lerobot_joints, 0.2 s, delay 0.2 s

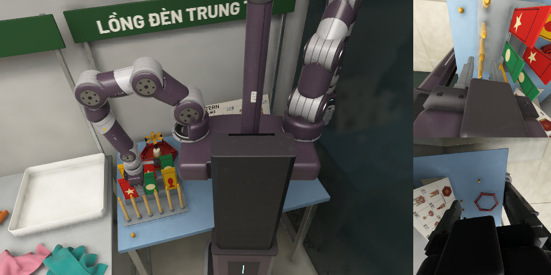R joints 32 15 15 140 1 11 35, 259 -310 384, 0 0 -100, -93 -38 0, 94. L joints 99 43 41 111 1 -15 0, 23 415 195, 0 -1 -100, 99 17 0, 34. Torso joints 970. Base. Camera -665 77 1140, 72 6 -69, 4 -100 -5
{"right_j1.pos": 31.6, "right_j2.pos": 14.8, "right_j3.pos": 15.1, "right_j4.pos": 139.5, "right_j5.pos": 0.7, "right_j6.pos": 10.5, "right_j7.pos": 35.5, "right_grip.pos": 100, "left_j1.pos": 99.1, "left_j2.pos": 43.3, "left_j3.pos": 41.4, "left_j4.pos": 111.1, "left_j5.pos": 0.8, "left_j6.pos": -15.4, "left_j7.pos": -0.1, "left_grip.pos": 37, "t1.pos": 969.8, "forward.pos": 0.0, "left.pos": 0.0, "turn_left.pos": 0.0}

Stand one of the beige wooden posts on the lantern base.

{"right_j1.pos": 31.6, "right_j2.pos": 14.8, "right_j3.pos": 15.1, "right_j4.pos": 139.6, "right_j5.pos": 0.7, "right_j6.pos": 10.5, "right_j7.pos": 35.5, "right_grip.pos": 100, "left_j1.pos": 98.9, "left_j2.pos": 49.0, "left_j3.pos": 42.3, "left_j4.pos": 106.0, "left_j5.pos": 0.7, "left_j6.pos": -16.9, "left_j7.pos": 0.2, "left_grip.pos": 37, "t1.pos": 969.7, "forward.pos": 0.0, "left.pos": 0.0, "turn_left.pos": 0.0}
